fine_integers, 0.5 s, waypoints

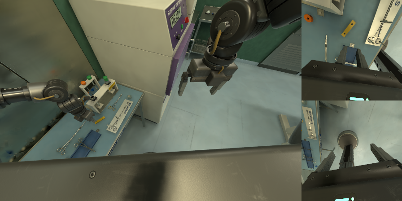R 340 -183 1337, 0 0 -100, 0 -100 0, 110. L 399 370 1005, 0 0 -100, -42 -91 0, 28. Camera 121 -3 1623, 55 -3 -83, -6 -100 0
34000,-18317,133713,-31395,8,-12,11000,39887,36968,100510,30669,-6697,4,2809

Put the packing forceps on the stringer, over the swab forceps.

34004,-18445,133698,-31393,38,-18,11000,31804,54571,92851,30648,-7035,3,2809
